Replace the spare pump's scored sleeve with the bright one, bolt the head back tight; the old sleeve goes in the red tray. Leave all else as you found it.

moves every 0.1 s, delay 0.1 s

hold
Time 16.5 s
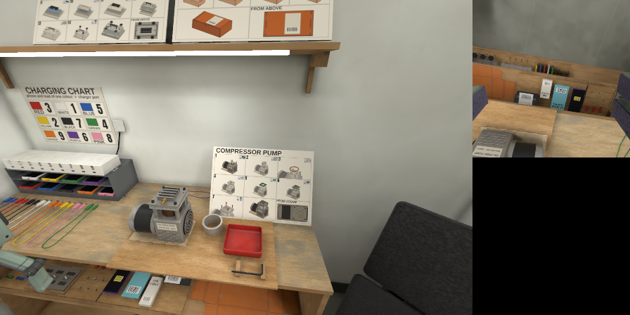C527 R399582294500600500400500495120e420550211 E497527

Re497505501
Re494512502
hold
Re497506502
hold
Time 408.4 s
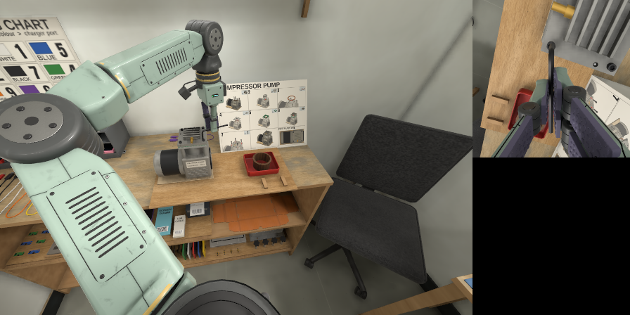C543 R477580379500600499453500588004e433537302 E489542

R500495500
R500497500501499500500
R499499502500492500500
R497500504500485500500
R498500504500488500500
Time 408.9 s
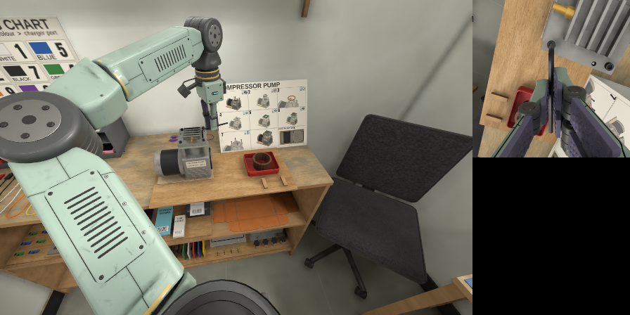C543 R476579380500600500444500583004e434535302 E489542

hold
hold
hold
R500502499
R501504499
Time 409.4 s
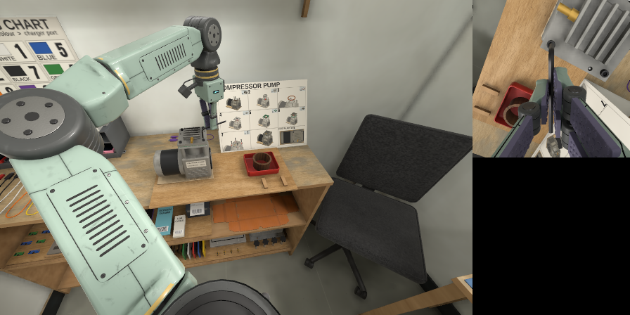C543 R476579380500600500440500580004e434535302 E489542

R501506499
R500506500
hold
hold
R500498500
R500495500
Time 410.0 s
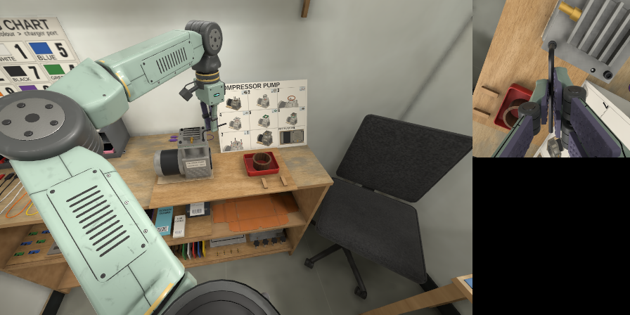C543 R476580380500600500440500580004e434536302 E489542

R500495500
R500497499500503500500
R502499495500517500500
R504500491500530500500
R504500493500524500500
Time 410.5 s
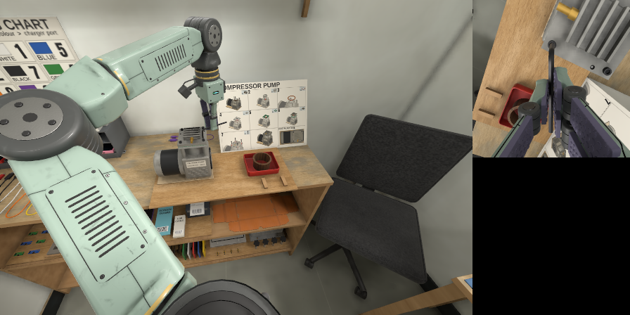C543 R477579378500600500461500592004e433536301 E489542

hold
hold
hold
R500502500
R500504500
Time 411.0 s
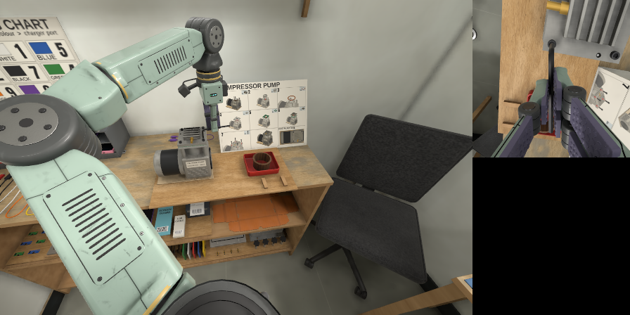C543 R478579378500600500468500595004e433537302 E489542

R500505500
R500506500
hold
hold
hold
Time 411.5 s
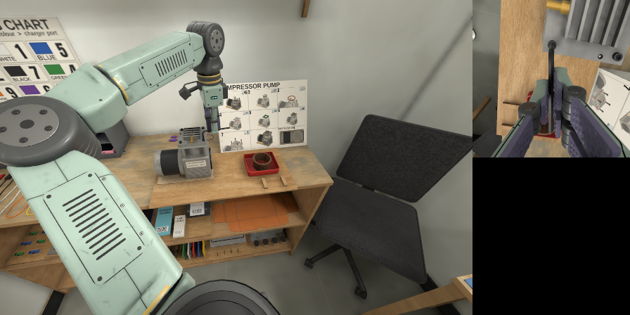C543 R478581378500600500468500595004e432537302 E489542

R500498500
R500495499
R500495499
R500497499500503500500
R501499495500516500500e496506500
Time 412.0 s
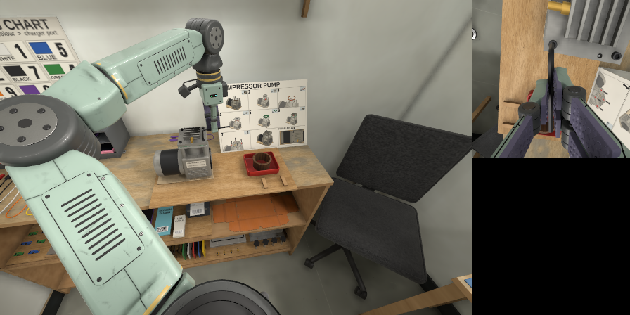C543 R478579377500600500469500595004e433537301 E489542

R501500490500530500500e492510499
R500500487500538500500e491511497
R499500488500536500500e492510497
R499500492500523500500
hold
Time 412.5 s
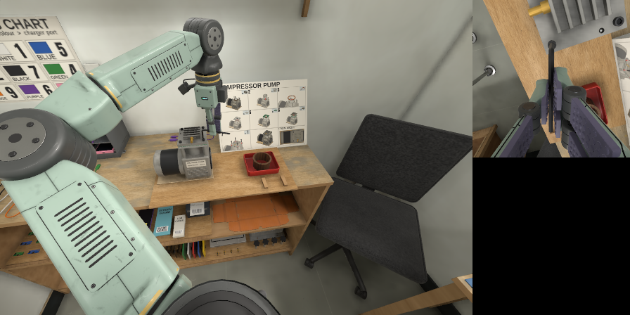C543 R478579372500600500525500597004e428541300 E489542

hold
hold
R501502501
R501504501
R500505500
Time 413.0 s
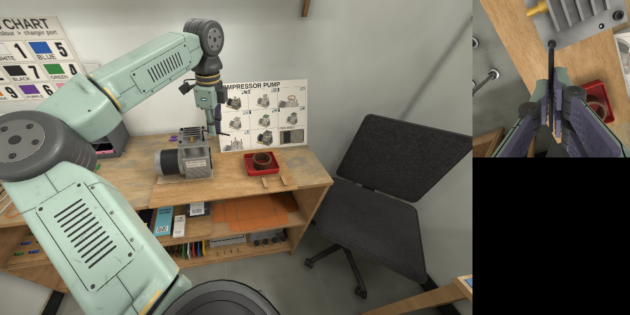C543 R478580372500600500524500597004e428542300 E489542

R500505500
R500504500
hold
hold
hold
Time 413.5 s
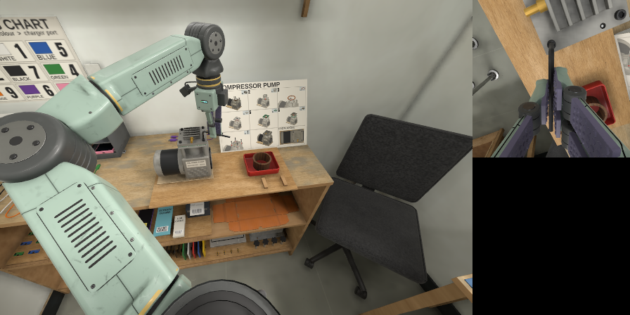C543 R478581372500600500524500597004e428542300 E489542

R500498500
R500495500
R500495500
R500497501500497500500
R501499508500477500500
R501500514500460500500
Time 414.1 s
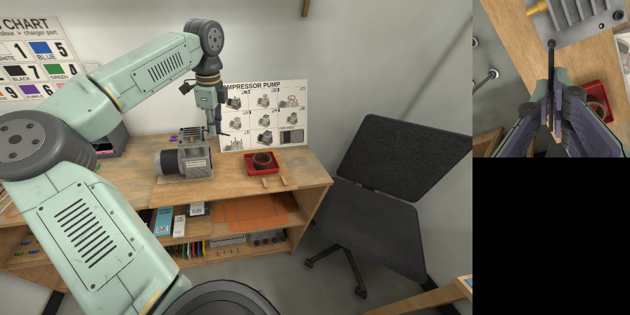C543 R478579373500600500519500598004e430540300 E489542

R501500511500469501500
R500500504500488500500
hold
hold
R500502501
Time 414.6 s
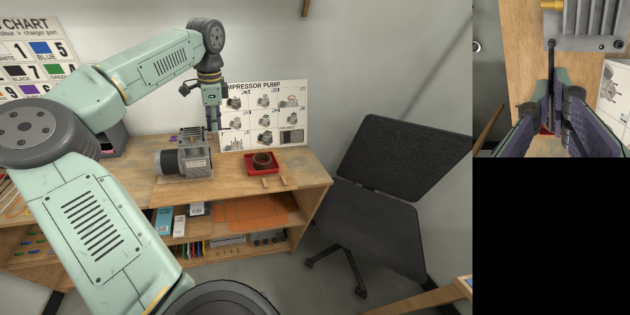C543 R478579376500600500483500599004e432538301 E489542

R500504501
R500505500
R500505500
R500504500
R500503500500500500500
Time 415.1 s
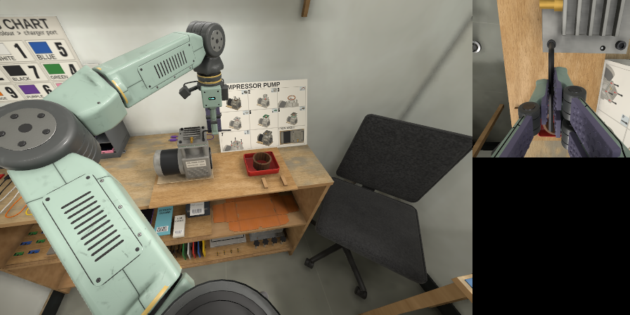C543 R478581376500600500483500599004e432539302 E489542

hold
hold
R500498500
R500495500
R500495500
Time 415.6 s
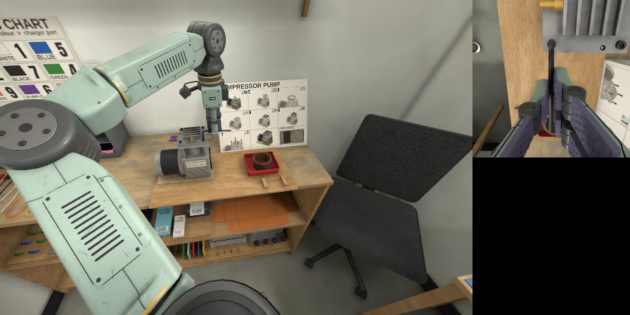C543 R478580376500600500483500599004e432538301 E489542

R500497499500502500500
R500499495500514500500
R500500491500525500500
R500500493500520500500
hold
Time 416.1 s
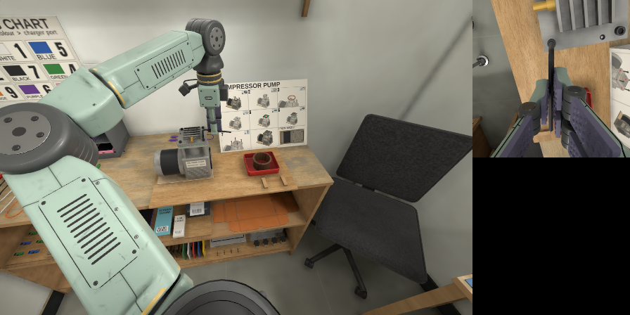C543 R478579374500600500508500600004e430540300 E489542

hold
hold
R500502500
R501503500
R500505500
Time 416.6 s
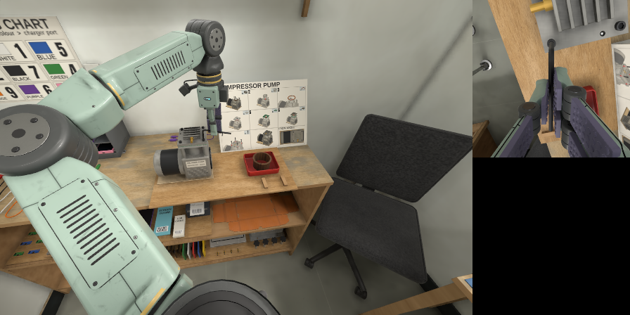C543 R479580374500600500509500600004e430540301 E489542

R500506500
hold
hold
hold
R500498500
R500495500
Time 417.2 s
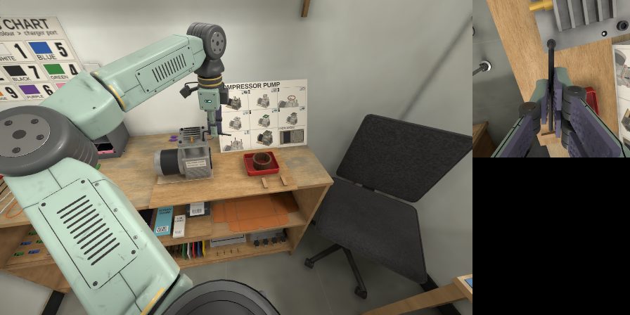C543 R479581374500600500509500600004e430540301 E489542

R500495500
R500497500500499500500
R500499502500494500500e501501502
R500500504500490500500
R500500503500493500500
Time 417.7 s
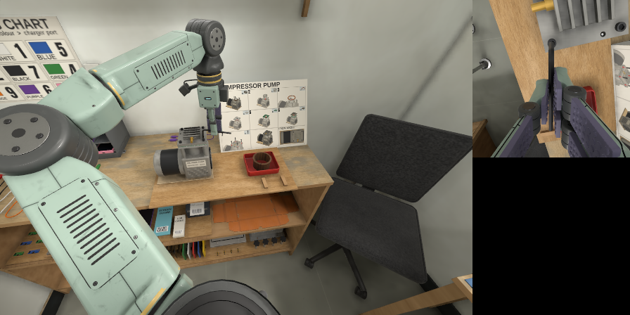C543 R479579374500600500503500600004e430540301 E489542

hold
hold
hold
R500502500
R501504500
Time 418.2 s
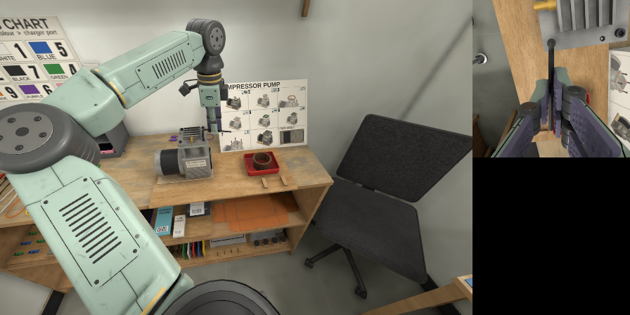C543 R479580375500600500499500600004e431540301 E489542

R500505500
R500506500
hold
hold
hold
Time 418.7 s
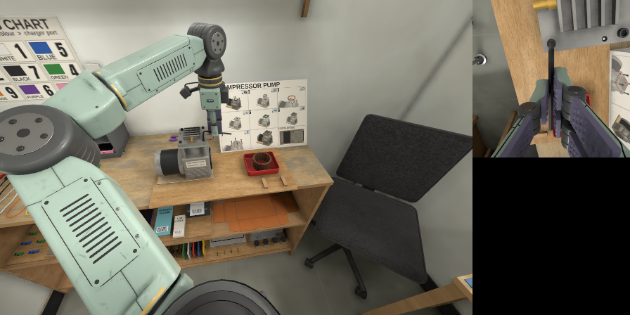C543 R479581375500600500499500600004e430540301 E489542

R500498500
R500495500
R500495500
R500496501
R499494505
R498491509
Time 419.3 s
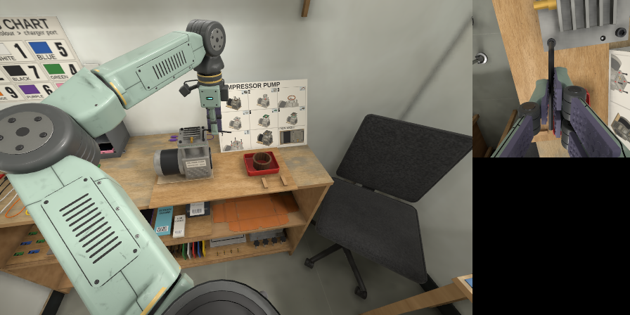C543 R478579376500600500499500600004e431539302 E489542

R499494507
R500498502
hold
hold
hold
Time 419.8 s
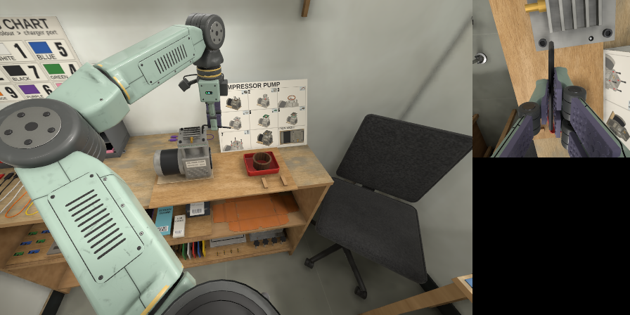C543 R478577377500600500499500600004e433539303 E489542

R500503493500513500500
R500505485500527500500
R498506482500533500500
R498505484500531500500
R499505490500519500500
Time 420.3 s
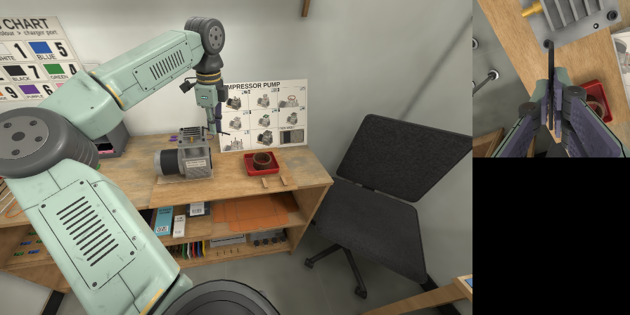C543 R478579371500600500541500591004e428542299 E489542

R499504496
R500505500499501500500
R500506500
R500504500
hold
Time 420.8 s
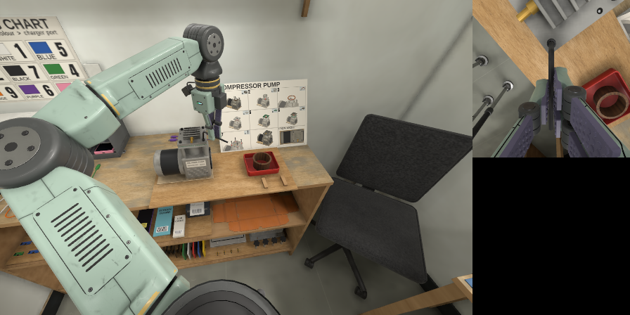C543 R478582370500600500547500588004e426544299 E489542

hold
R494501493500524500500
R489501487500549500500e487519495
R483500487500558499500e486513490
R481500490499559500500e489506488
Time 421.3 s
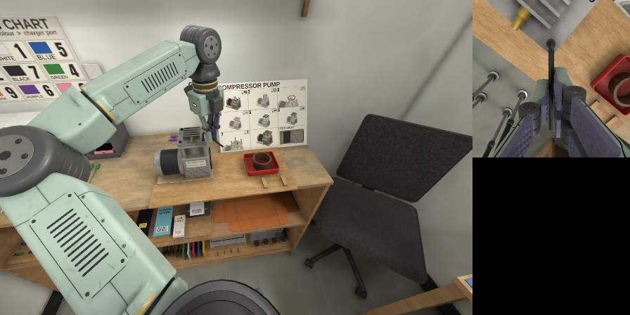C543 R474582366500600501587499550004e422549296 E489542

R479500495499559501500
R480500499499557501500e494508495
R480500504499557501500e496502495
R481500507500556501500e498503499
R483500511500557500500e501498500
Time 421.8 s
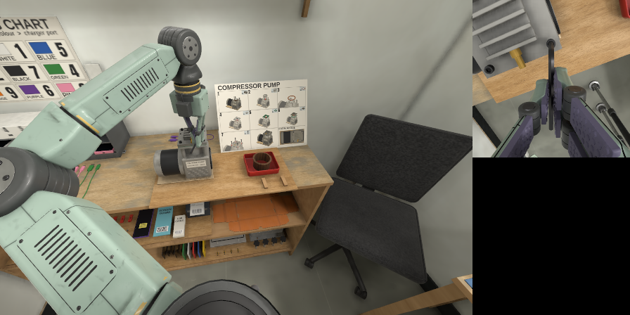C543 R463582366500600500585500448004e419552293 E489542

R486500514500557500500e503499504
R490500517501557501500e506494506
R493500519501557501500e507496508
R498500520501557500500e510493510
R502500521501559500500e511496513
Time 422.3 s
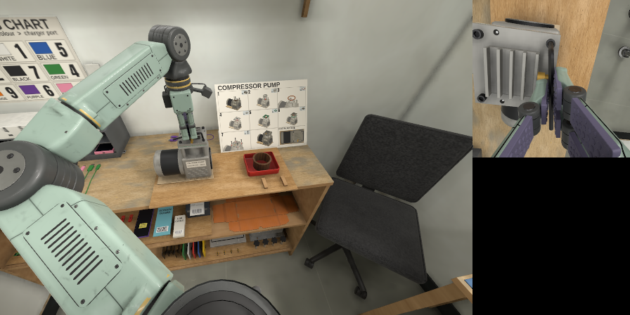C543 R458582375500600499498499400004e423550297 E489542

R507500521501561500500e513494514
R511500519501560500500e513495514
R510500513501548499500e509500511
R508500508501530499500
R505500504501517499500
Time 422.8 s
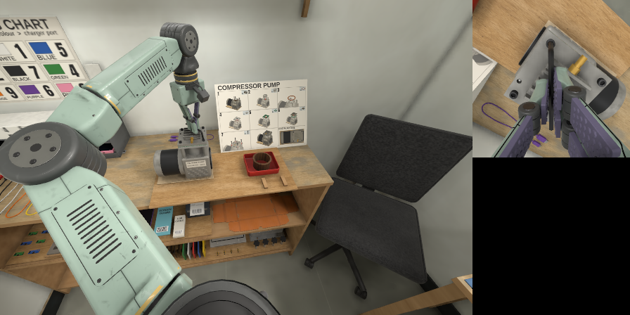C543 R462582383499600499420499440004e428548304 E489542

R504500503501514499500
R504500503500514500500
R504500502500514500500
R504500502500514500500
R504500502500514499500
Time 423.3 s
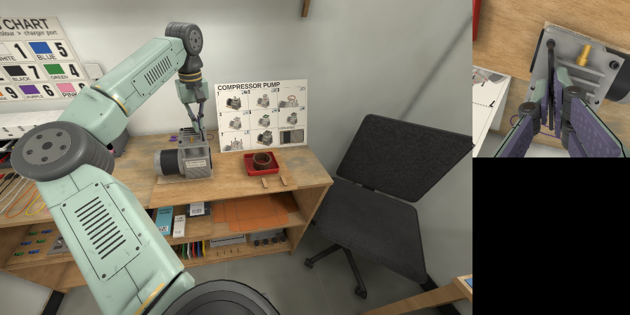C543 R464582384499600500408499461004e429549306 E489542

R504500502500514499500
R504500502500514499500
R504500501500514500500
R505500501500513500500
R505500501500513500500
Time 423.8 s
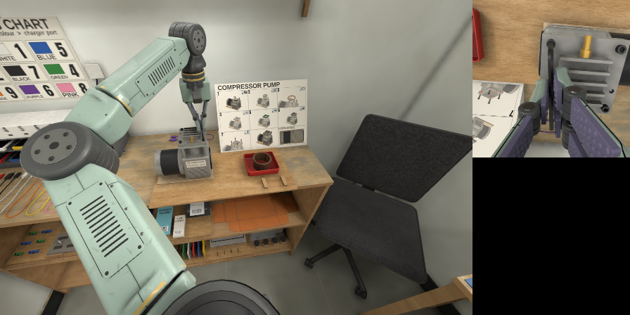C543 R466582385499600500401499483004e430550308 E489542

R505501501500514499500
R505501501500514499500
R505501500500514500500
R504500500500512500500
R503501500500509499500
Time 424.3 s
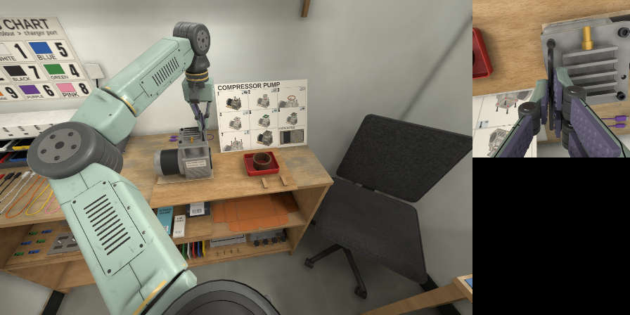C543 R469582385499600500400499504004e431551309 E489542

R502501500499506499500
R502501500499506500500
R502501500500506500500
R501500500500506500500
R501500500500505499500
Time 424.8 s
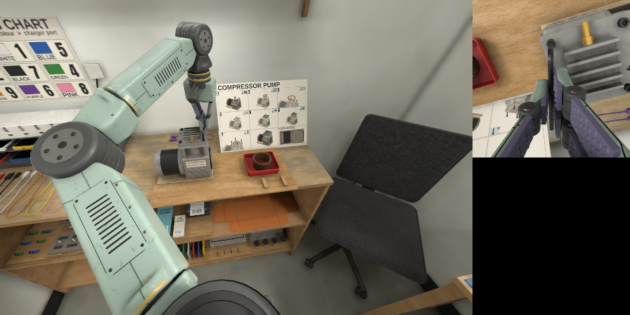C543 R470582385500600500401499514004e431551309 E489542

R502501500500505500500
R502501500499506500500
R502501500499506500500
R502500500500506499500
R502500500500506499500
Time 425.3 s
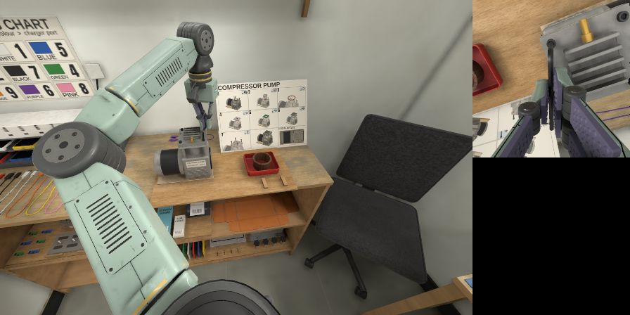C543 R470582385499600500402499521004e432552309 E489542

hold
hold
hold
R497501501500494500500
R495501501500488500500
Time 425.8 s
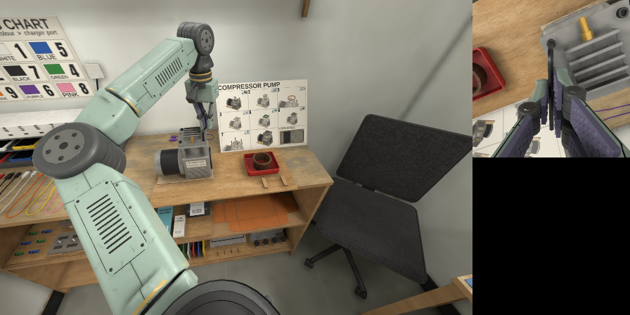C543 R471582385500600500403500524004e432552309 E489542

R496501501500490500500
R498500501
hold
hold
R500495500500500500500
